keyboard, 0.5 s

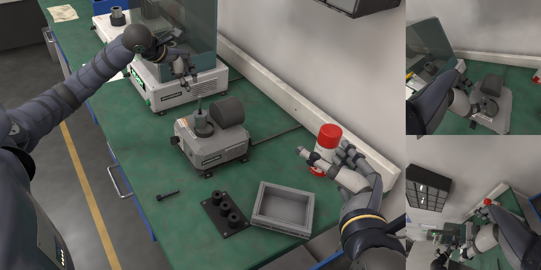R 197 389 401, -48 -8 87, 80 38 47, 96, tips 15 -12 123, 21 106 124, 4 106 125, -13 107 122, -28 104 102. L -37 551 858, 39 91 -15, -35 0 -94, 20, tips 15 -22 124, 15 -71 125, 6 -43 75, -10 -40 66, -21 -39 59. Camera 834, 0 66 75, 100 0 0

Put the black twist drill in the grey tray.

L> d11 f26 s2 x8 thumb 1 -5 0 index 0 5 0
